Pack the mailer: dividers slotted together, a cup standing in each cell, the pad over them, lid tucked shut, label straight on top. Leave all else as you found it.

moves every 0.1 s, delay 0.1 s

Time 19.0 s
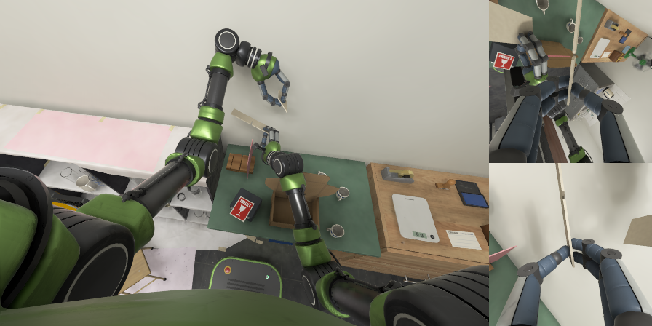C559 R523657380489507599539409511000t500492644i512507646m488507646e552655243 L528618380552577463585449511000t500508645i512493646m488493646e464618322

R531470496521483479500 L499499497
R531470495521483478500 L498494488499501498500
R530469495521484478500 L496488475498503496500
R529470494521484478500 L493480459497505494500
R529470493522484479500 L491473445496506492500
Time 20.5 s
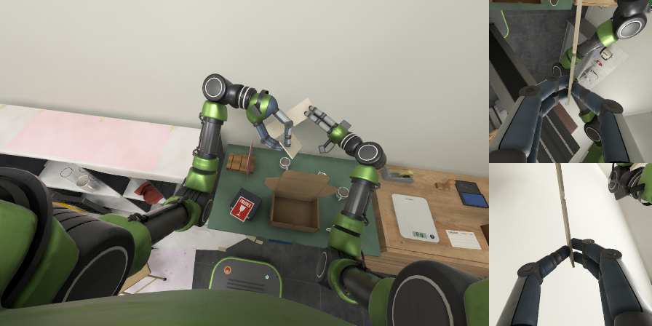C559 R555623372422474557475430433000t500492644i512507646m488507646e562653253 L526613329557552436573432509000t500508645i512493646m488493646e459644294

R476528481507496494500 L521558541495497501500
R476527484 L518550546497496502500
R483516489 L514538540
R491509494 L510528531499497501500
L506516519
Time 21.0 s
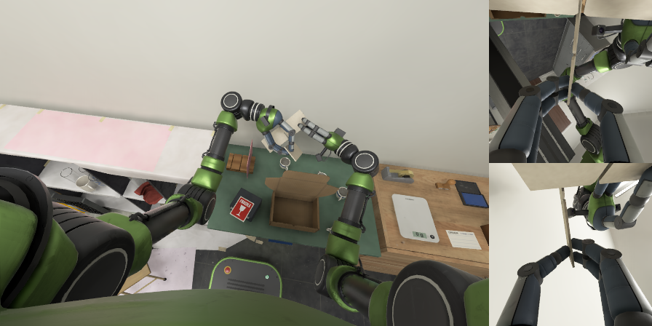C559 R549632365416476548474440424000t500492644i512507646m488507646e559654247 L534636343558547433573434517000t500508645i512493646m488493646e461641297

hold
Rt500513494i500488495m500488495
L499500499501499501500
hold
hold
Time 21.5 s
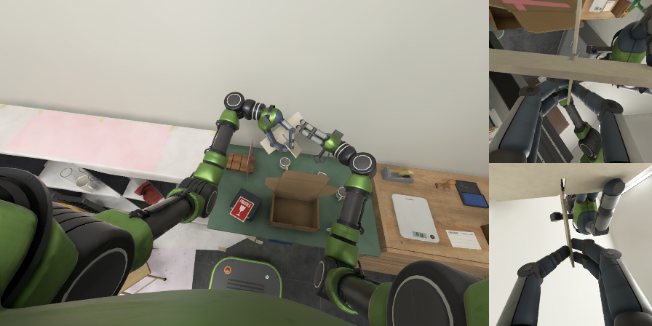C559 R548632365416476548474440424000t500492645i512507646m488507646e559654246 L536640348559547434573435519000t500508645i512493646m488493646e462639300

hold
L500499499
R499499499
R498500499
hold
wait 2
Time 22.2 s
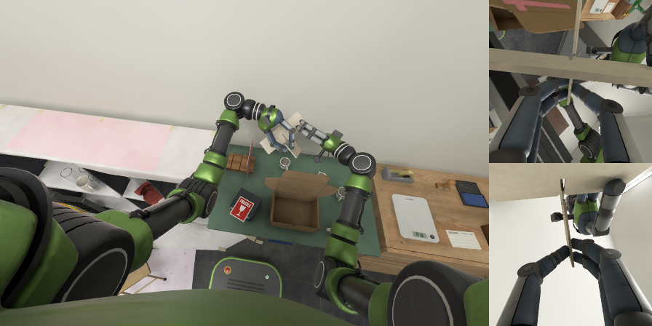C559 R548633365416476548474440424000t500492645i512507646m488507646e559654246 L536640348559547435574435519000t500508645i512493646m488493646e462639300

R501500498499499498500
R504501497498498496500
R507501495
R508503492
R508504490
R508504489
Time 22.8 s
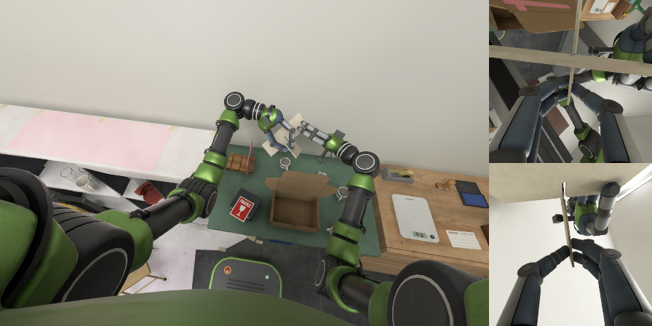C559 R550633364414480547473440425000t500492645i512507646m488507646e560654247 L536640348559547435574435519000t500508645i512493646m488493646e462639300

R510505486
R513506484
R515508481
R516509481
R514508483
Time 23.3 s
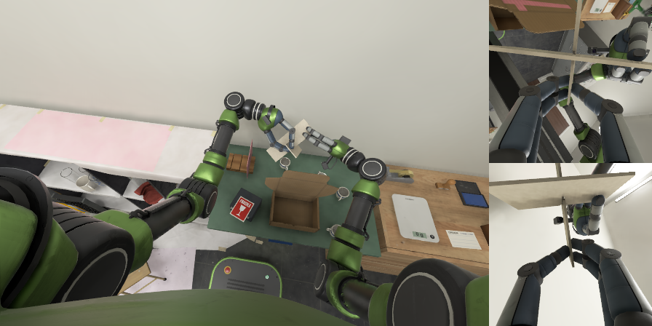C559 R554636359414480547473440425000t500492645i512507646m488507646e559655244 L536640348559547435574435519000t500508645i512493646m488493646e462639300

R511506486
R506503491
R503501495
hold
hold
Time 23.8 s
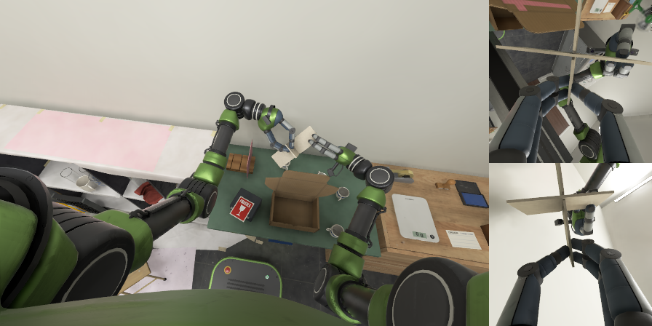C559 R559638354414480547473440425000t500492645i512507646m488507646e558655241 L536640348559547435574435519000t500508645i512493646m488493646e462639300

hold
Rt500507497i500494497m500494497
Rt500501500i500499500m500499500
Rt500499500i500502500m500501500
Rt500498500i500503500m500503500
Rt500497500i500504500m500504500
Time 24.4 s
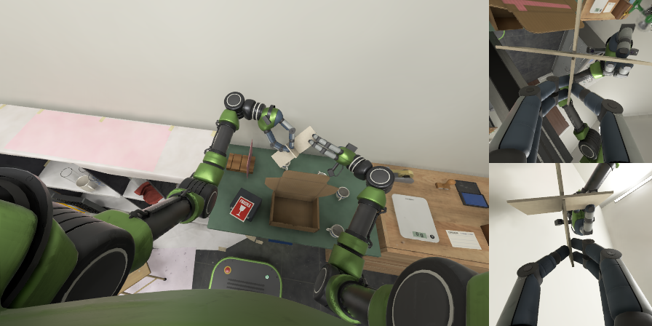C559 R559638354414480547473440425000t500490645i512508647m488508647e558655241 L536640348559547434574435519000t500508645i512493646m488493646e462639300

Rt500495500i500505500m500505500
hold
Ri500503500m500503500
hold
hold
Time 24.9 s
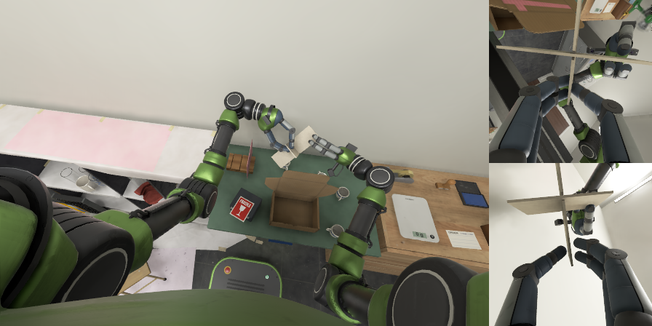C559 R559638354414480547473440425011t500485645i512514646m488513646e558655241 L536640348559547435574435519000t500508645i512493646m488493646e462639300

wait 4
R503500496
R511500491
R522499486
R532498481
R534496481 L501500492502501501500
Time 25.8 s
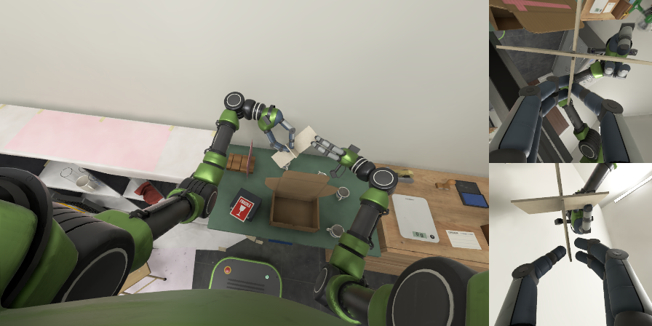C559 R562639352414480547473440425012t500485645i512514647m488514646e559655241 L536640348559547435574435519000t500508645i512493646m488493646e462639300

R530496484 L504501480505502503500
R521496489 L508502463509503506500
R512497493 L512505445513504509500
L514510432517505512500
L516517425519505515500
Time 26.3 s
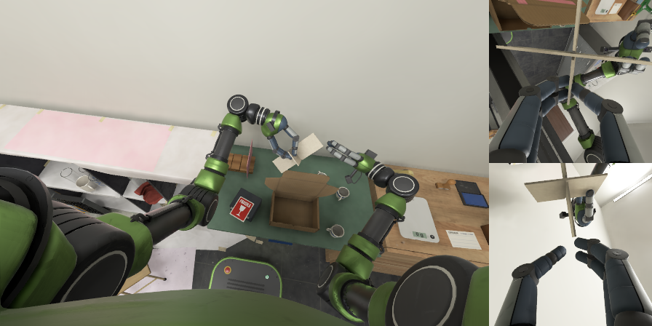C559 R573638346414480547473440425012t500485645i512514647m488514646e561655242 L539642336553558438579439510000t500508645i512493646m488493646e462645290

L517527427521504517500
L517540433521503518500
L517552444522502519500
L517563455522502519500
L517570467523501520500
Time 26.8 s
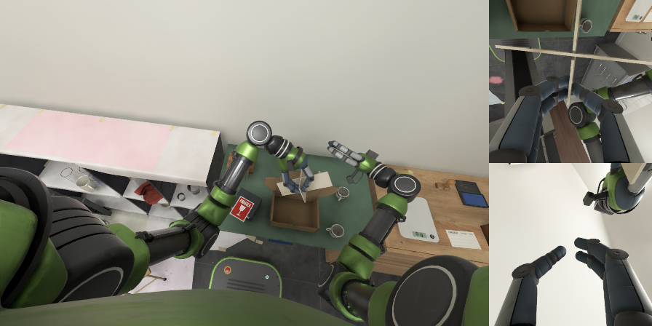C559 R573637347414480547473440425012t500485645i512514647m488514646e561655243 L545654312535582455590457492000t500508645i512493646m488493646e462650275

L517575478523500520500
L516578488524499520500
L516579498526498519500
L515577506527498518500
L514573512526498516500
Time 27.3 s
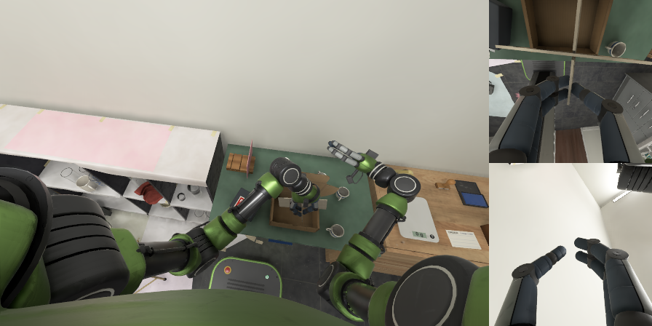C559 R573638347414480547473440425012t500485645i512514647m488514646e561655243 L552688304506599487598492483000t500508645i512493646m488493646e464652264

L510563513521499513500
L506550510514499508500
L502534506508499504500
L500518502t500488494i500513493
hold
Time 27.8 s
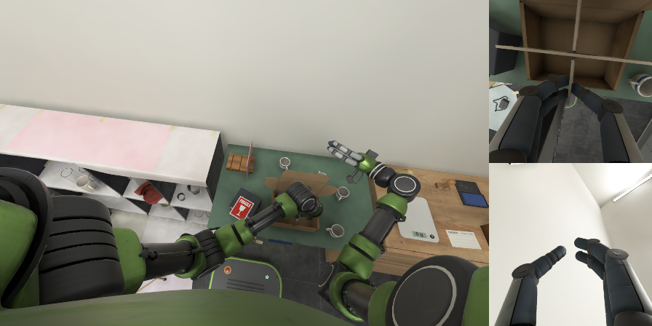C559 R573638347414480547473440425012t500485645i512514647m488514646e561655243 L555710309491599510598510485000t500508645i512493646m488493646e467652263

L499502499
hold
hold
hold
hold
L498499500
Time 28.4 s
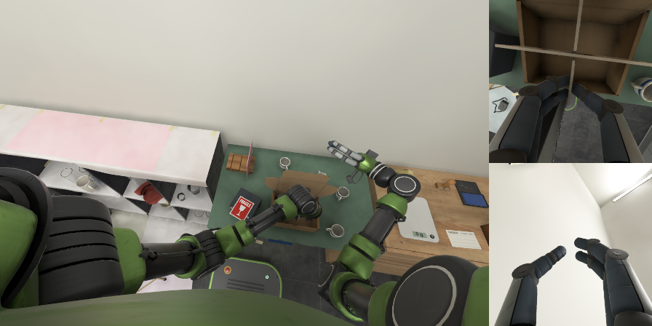C559 R573638347414480547473440425012t500485645i512514647m488514646e561655243 L556712309491599511598510485000t500508645i512494646m488493646e468652263

hold
L498499500t500487494i500512494
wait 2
L498509499499500500500
L498519500
L498530500
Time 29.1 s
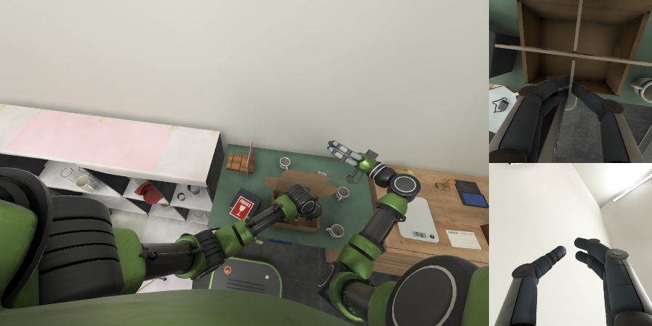C559 R573638347414480547473440425012t500485645i512514647m488514646e561655243 L555712309491599511598510485000t500508645i512493646m488493646e468652263

L498536501499500499500
L499539501
L499538502
L499532502
L499525501
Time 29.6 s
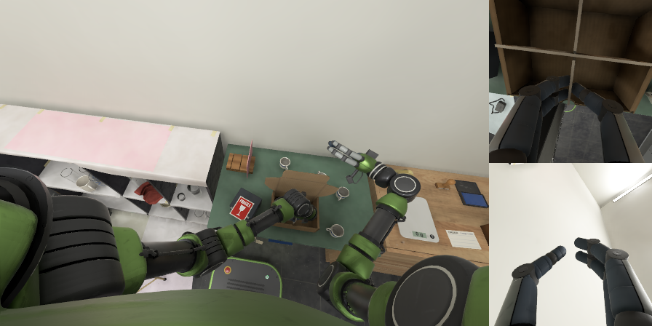C559 R573638347414480547473440425012t500485645i512514647m488514646e561655243 L555728310491599509598510485000t500508645i512493646m488493646e470651265

L499516500
hold
hold
hold
L499499499
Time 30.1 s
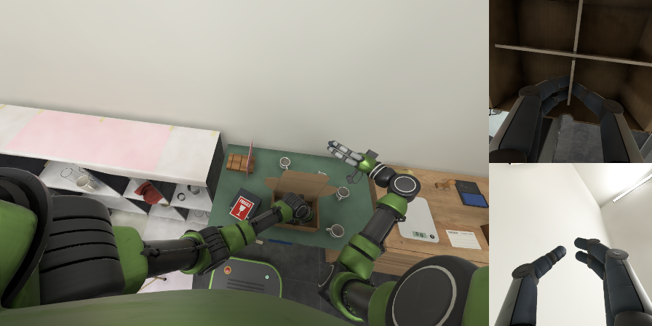C559 R573638347414480547473440425012t500485645i512514647m488514646e561655243 L555733310492599509598509485000t500508645i512493646m488493646e471650266

hold
Lt500493497i500506497m500506497
Lt500501500i500501500m500501500
Lt500502500i500499500m500499500
Lt500502500i500498500m500497500
Lt500503500i500496500m500496500
Lt500503500i500496500m500496500
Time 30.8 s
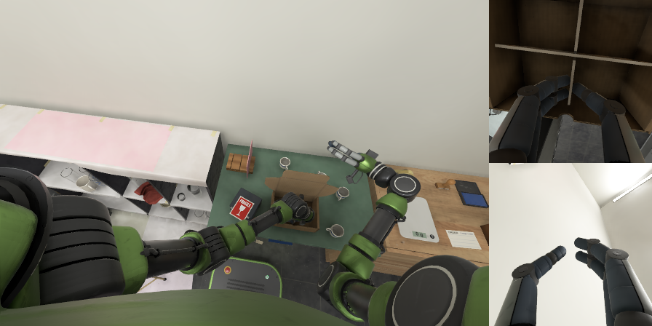C559 R573638347414480547473440425012t500485645i512514647m488514646e561655243 L555733310492599509598509485002t500511645i512491646m488491646e471650266

Lt500503500m500497500
Lt500503500i500497500m500497500
hold
hold
L499494499
L499484499
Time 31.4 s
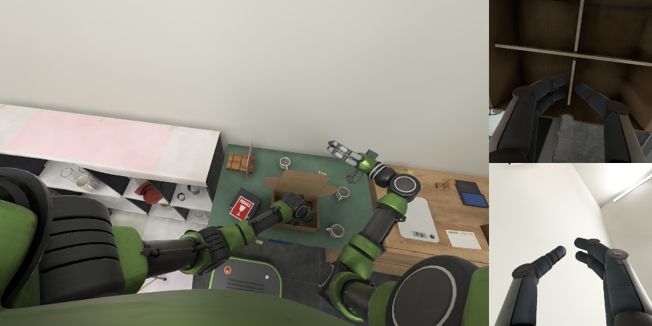C559 R573638347414480547473440425012t500485645i512514647m488514646e561655243 L555733310492599509598509485012t500515645i512486646m488486646e471650266

L499474499
L499467500
L499461500
L500456501
L500456501i500499500
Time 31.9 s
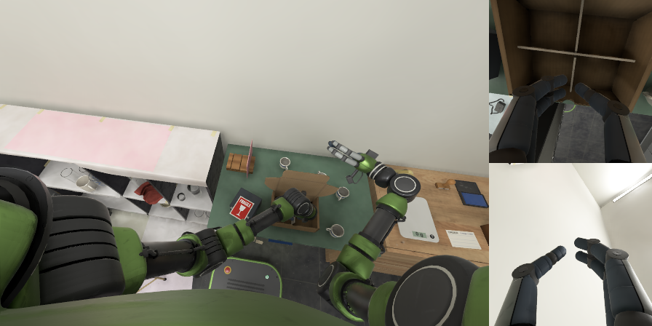C559 R573638347414480547473440425012t500485645i512514647m488514646e561655243 L555722310492599509598509485012t500515645i512486646m488486646e469651265

L499461499
L497472498
hold
L498493498
hold
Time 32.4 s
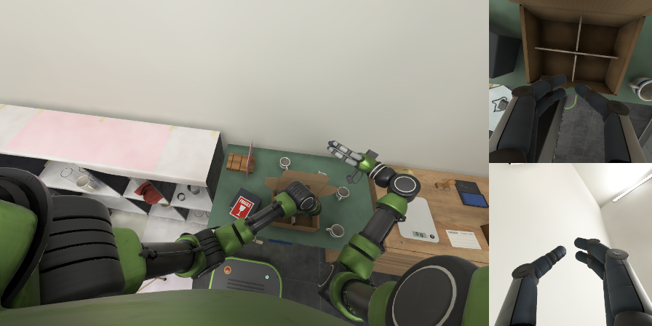C559 R573638347414480547473440425012t500485645i512514647m488514646e561655243 L555709310492599509598509485012t500515645i512485646m488486646e467652264

hold
hold
hold
B500493500
B500482500
B500469499
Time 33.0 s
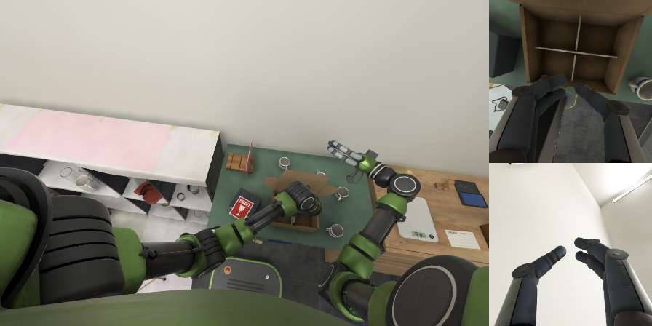C559 R574637347414480547473440425012t500485645i512514647m488514646e562655242 L556709310492599509598509485012t500515645i512485646m488486646e468652264

B499458499
B499450499
B499447499
B500447498
B500450499
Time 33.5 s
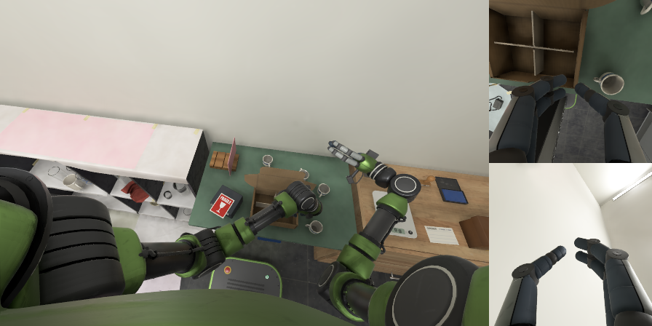C559 R573638347414480547473440425012t500485645i512514647m488514646e557655243 L555709310492599509598510485012t500515645i512485646m488486646e464651265

B500457499
B499467499
B500479499
hold
hold
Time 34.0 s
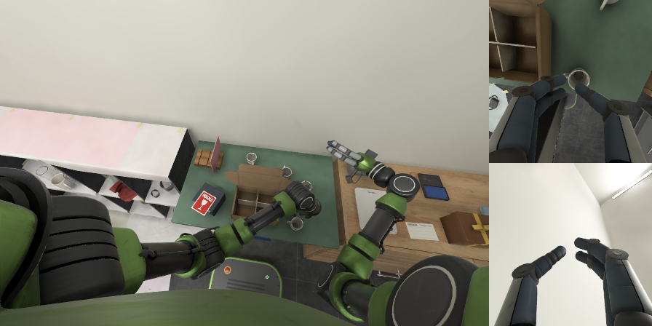C559 R572638347414479547473440425012t500485645i512514647m488514646e559655243 L553709311491599509598510485012t500515645i512485646m488486646e465652264

hold
hold
hold
hold
hold
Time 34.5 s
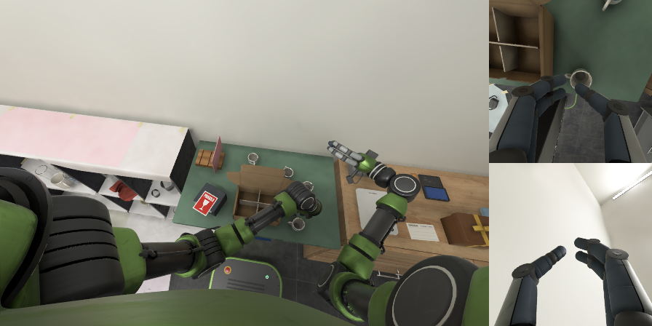C559 R574637347414480547473440425012t500485645i512514647m488514646e562655242 L556709310492599509598509485012t500515645i512485646m488486646e469652264

hold
hold
hold
hold
hold
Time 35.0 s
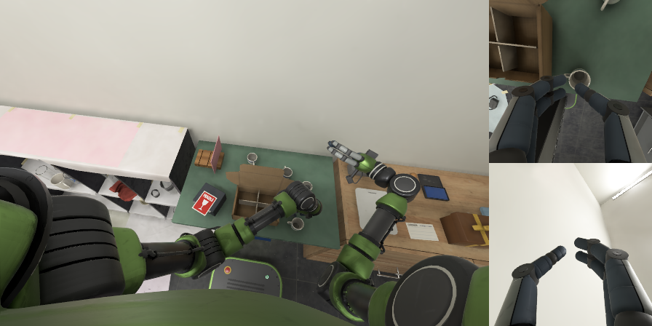C559 R573637347414480547473440425012t500485645i512514647m488514646e562655243 L555709310492599509598509485012t500515645i512485646m488486646e468652264

hold
R509500502 L499500499502506501500t500502500i500499500m500498500
R519500506 L498501500503513503500
R533500511 L498502501506523505500
R545500516 L498503502507530506500
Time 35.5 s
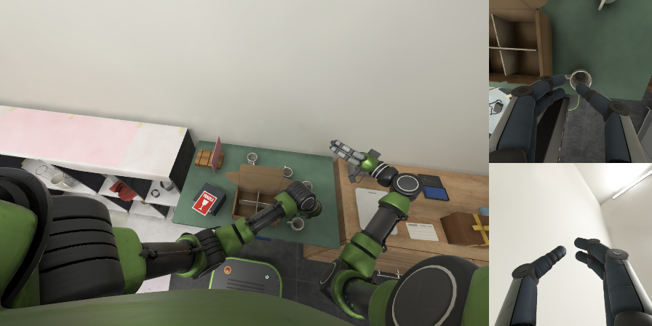C559 R577638348414480547473440425012t500485645i512514647m488514646e563654244 L555710311491599512597512478015t500517645i512485646m488485646e468651264

R555500518 L498503502509536507500
R561499519 L498503503509539507500
R560498518 L498504503509540507500
R555497516 L497504503509541508500
R543497512 L497505503509541508500
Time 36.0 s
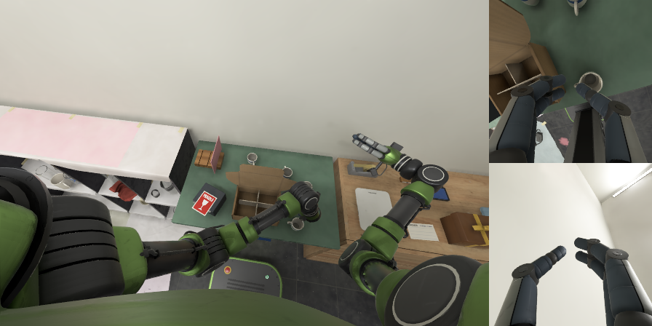C559 R599638355414479547473440425012t500485645i512514647m488514646e577649256 L554711312492595529573525436016t500517645i512485646m488484646e470651265

R532497508 L497504503509541507500
R518498504 L497504504509541507500
L497504504509541507500
L497504504508541508500
L497504504508541508500
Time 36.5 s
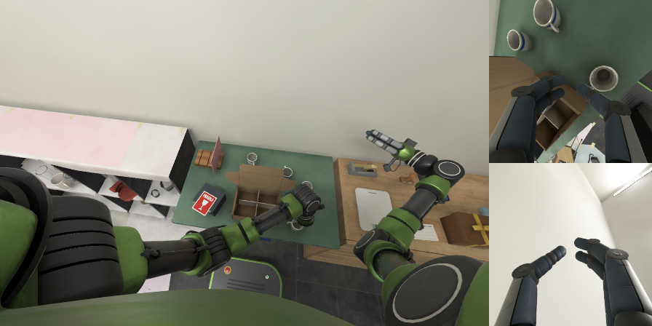C559 R610638358414480547473440425012t500485645i512514647m488514646e588644263 L554713315505590543518542411016t500517645i512485646m488484646e471650265

L497504504508541508500
L497504503508542508500
L498503502508542509500
L498503502507541509500
L498502501507541509500
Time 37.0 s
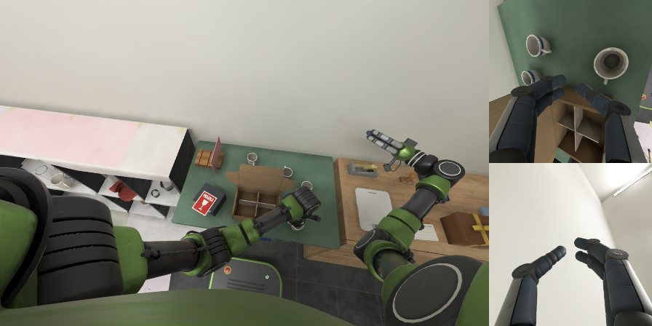C559 R610638358414480547473440425012t500485645i512514647m488514646e588644263 L553715316521587546463550422016t500517645i512485646m488484646e472650265

L498502501507541509500
L498501500507541509500
L498501499508541509500
L498500497508541509500
L499500495508541510500
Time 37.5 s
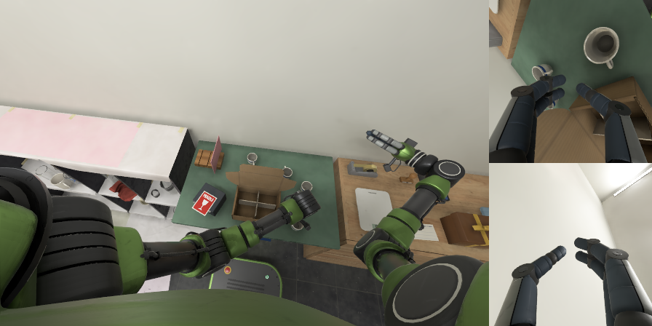C559 R610638358414480547473440425012t500485645i512514647m488514646e588644263 L553716317534586539425549456016t500517645i512485646m488484646e471650264

L499500494508541510500
L500499492508541510500
L501499490508541510500
L501498488508540511500
L503497486509540511500
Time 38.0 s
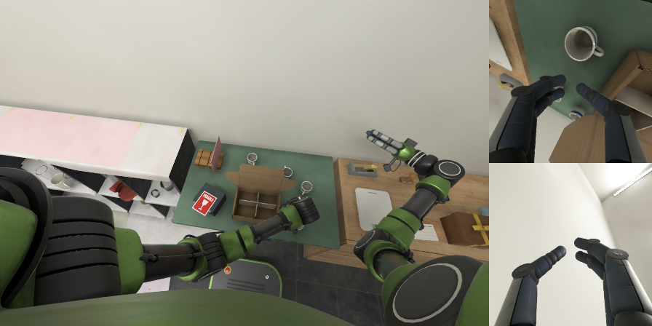C559 R610638358414480547473440425012t500485645i512514647m488514646e588644263 L554716313541588525409538516016t500517645i512485646m488484646e469652261

L504497484509540512500
L506497482510540512500
L508496480510540512500
L509496478510540512500
L510496477510539513500
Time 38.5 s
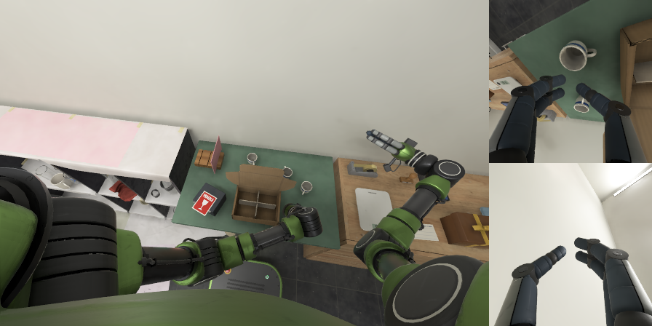C559 R610638358414480547473440425012t500485645i512514647m488514646e588644263 L557715306537592515428518567016t500517645i512485646m488484646e467652258

L510501477510537513500
L510507479510534512500
L507515484507524508500
L504520490504515505500
L501517496
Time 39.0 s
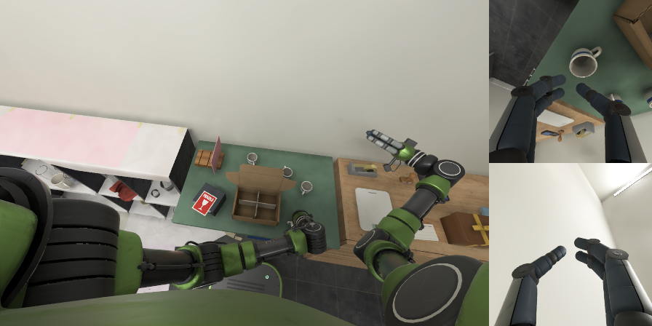C559 R610638359414480547473440425012t500485645i512514647m488514646e588644263 L561718299529595512461501592016t500517645i512485646m488484646e468652256

L500510498
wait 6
R498498499
hold
hold
R498499499
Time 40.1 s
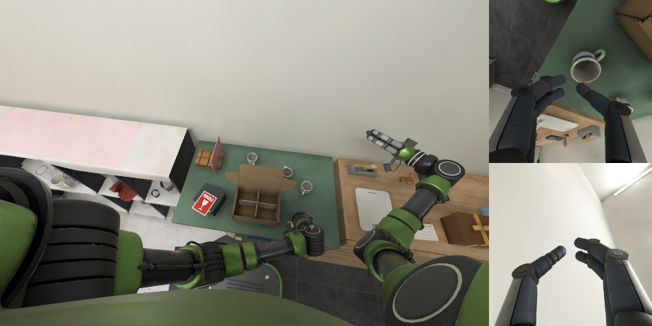C559 R610637359414480547473440425012t500485645i512514647m488514646e588644263 L561721299528595511463500593016t500517645i512485646m488484646e469652256

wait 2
L498509500500502499500
L498518500500504499500
L497525500500504500500
L498526500501504500500
L498524500
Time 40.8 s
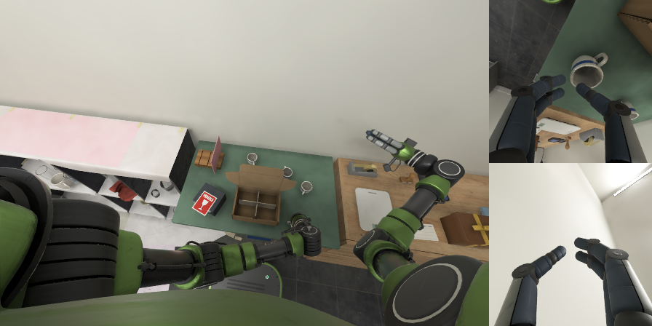C559 R610638359414480547473440425012t500485645i512514647m488514646e588644263 L561728299529595510466500594016t500517645i512485646m488484646e469652256

L498521499
L498514499
hold
hold
hold
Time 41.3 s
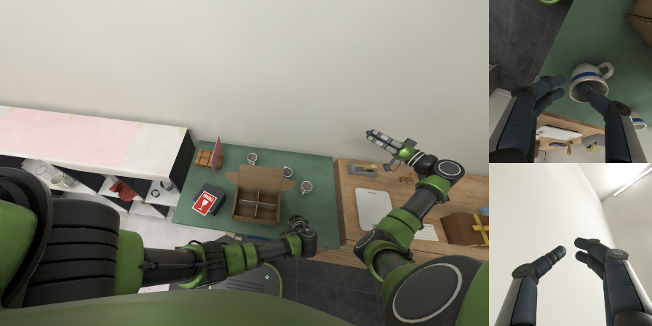C559 R610638359414480547473440425012t500485645i512514647m488514646e587644263 L560733299529595510468500595016t500517645i512485646m488484646e470651257

hold
Rt500498500i500502500m500502500 Lt500497500i500503500m500504500
Lt500496500i500504500
Lt500496500m500504500
Lt500496500i500504500m500505500
Lt500496500i500504500
Lt500496500i500504500m500505500
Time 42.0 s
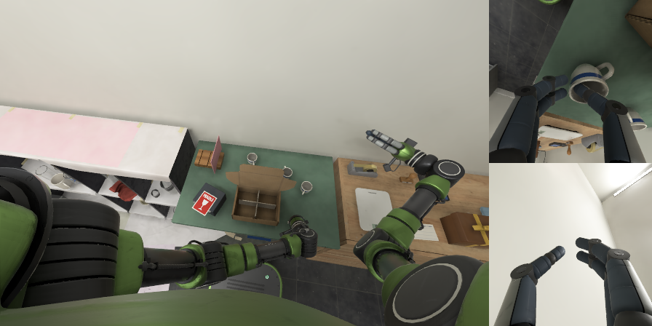C559 R610638359414480547473440425016t500483645i512516647m488516646e587644263 L560733299529595510468500595005t500512645i512489646m488490646e470651257

Lt500496500i500504500m500505500
Lt500496500i500504500m500505500
Lt500499500i500500499m500501500
Lt500493496i500505497m500505497
Lt500486492i500510495m500511494
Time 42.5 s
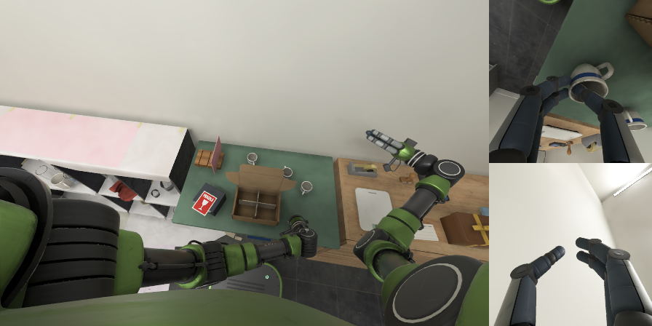C559 R610638359414480547473440425016t500483645i512516647m488516646e587644263 L560733299529595510468500595000t500510646i512492647m488493647e470651257

Lt500482490i500513494m500514493
L499497499t500484491i500513494
R497503500497503504500 L499489499
R494508501493506509500 L499477500t500485492
R491515503487511515500 L495465504500497498500
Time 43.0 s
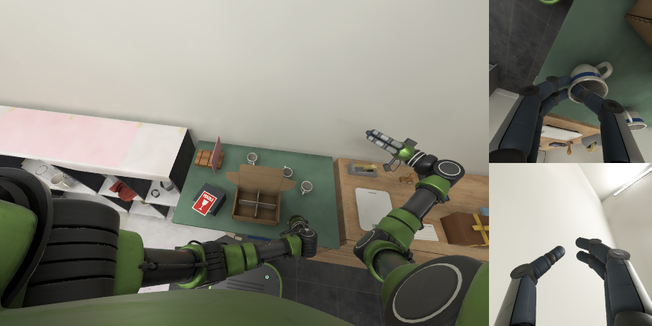C559 R610638359415479549473438426016t500483645i512516647m488516646e586645262 L560732299529595510468500595000t500507644i512493646m488494646e469652256

R488520505482515520500 L488456509500494496500
R486525507479517524500 L478450518500489492500
R484527507478519526500 L467449526499484490500
R484529508477520527500 L457454533499479490500
R484530507477521528500 L449462537500475492500
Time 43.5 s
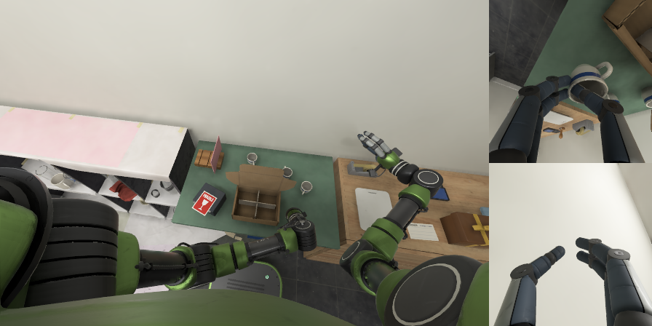C559 R606647362436472571482415450016t500483645i512516647m488516646e574651253 L554714305536592514456504590000t500507644i512493646m488494646e458654255

R484530507477521528500 L444474538500472496500
R484530507477521528500 L440484537499470500500
R484530507477521528500 L439493535498470503500
R484531507478521529500 L438498533498470505500
R483531506478521528500 L438501531497469507500
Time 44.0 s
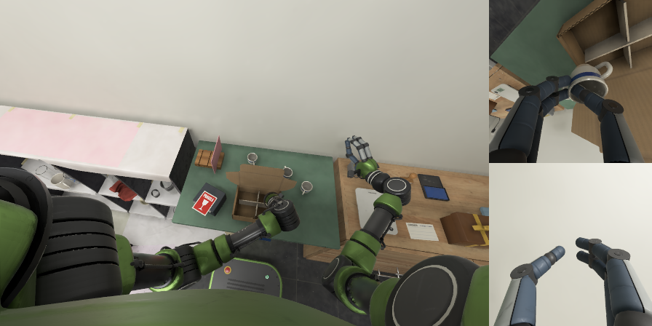C559 R602658366466479592506402479016t500483645i512516647m488516646e564654246 L534706319533591525428507569000t500507644i512493646m488494646e451655254

R483531505478521528500 L439502530497469507500
R482531505478522528500 L442503529497471507500
R482531505478522528500 L449505527497475507500
R481531504478523528500 L463511520498482505500
R480530504479523528500 L479516512
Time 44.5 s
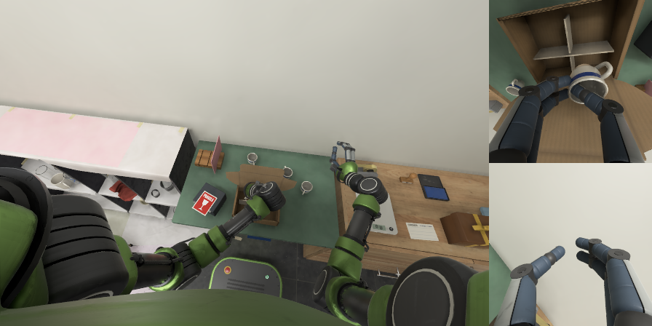C559 R596672369500502600541409502016t500483645i512516647m488516646e558655240 L510707332514594530406502535000t500507644i512493646m488494646e451655256

R480530503479523528500 L490514505500495502500
R479530503479524527500 L496508501500498501500
R478529503478524527500
R477529502478524527500
R476528502478524527500
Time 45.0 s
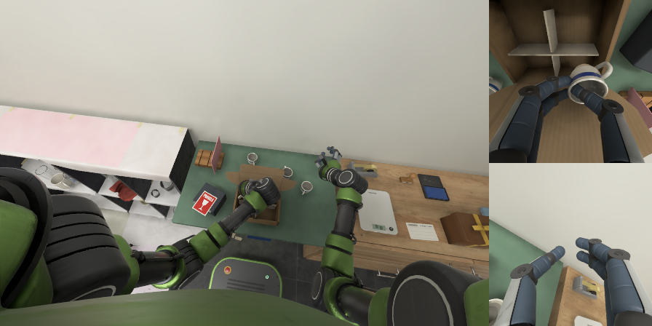C559 R588685371524535590574433506016t500483645i512516647m488516646e556655241 L504711335508595530403500526000t500507644i512493646m488494646e452655257

R476527502478525526500
R475526501478525525500
R474525500478526525500
R473524500478526525500
R473523499478526525500 Lt500485493i500513494m500514493
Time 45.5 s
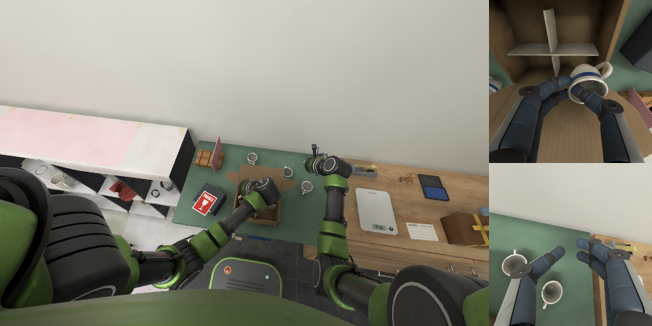C559 R579697371532570564593464493016t500483645i512516647m488516646e558654250 L504711335508595530403500526000t500507644i512493646m488494646e452655257

R473522499477526524500
R473521498477526524500
R472519498477526524500
R472519496478526523500
R474522496479524522500
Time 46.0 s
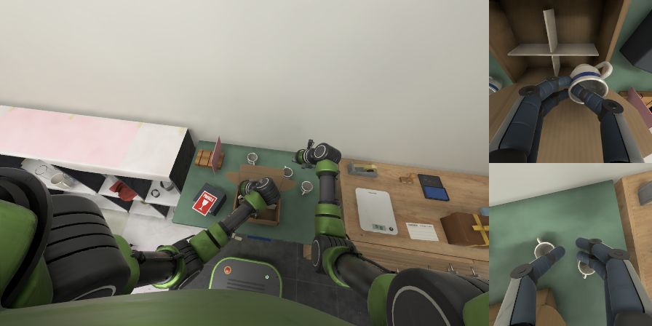C559 R567708370518595524592492462016t500483645i512516647m488516646e559649266 L504711335508595530403500526000t500507644i512493645m488494646e452655257

R477526496481522519500
R484528497486516514500
R490526497
R495518498
R498510498
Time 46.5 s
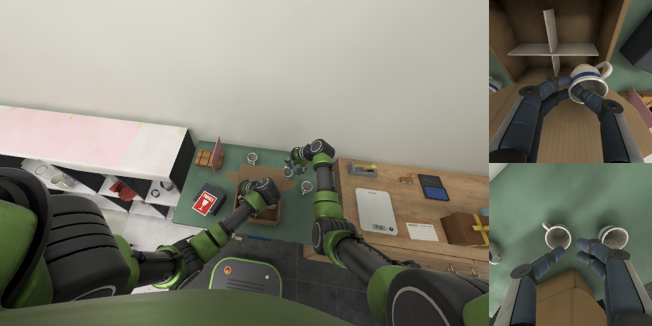C559 R559719368501600500581500442016t500483645i512516647m488516646e560646274 L504711335508595530403500526000t500507644i512493645m488494646e452655257

hold
hold
R500499499500500500500
hold
R500504499500501500500 L500504502500500501500
R499513499500502500500 L501511509500500502500
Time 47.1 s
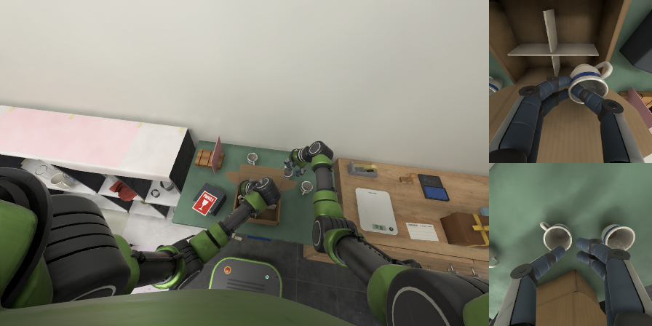C559 R559721368500600500581500441016t500483645i512516647m488516646e560646274 L504711335508595530403500526000t500507644i512493645m488494646e452655257

R499521499500503500500 L502520512501500503500
R499526499500503500500 L501529512501500503500
R499526499 L501536508
R499523498 L500539504
R499517498 L500537501500500501500
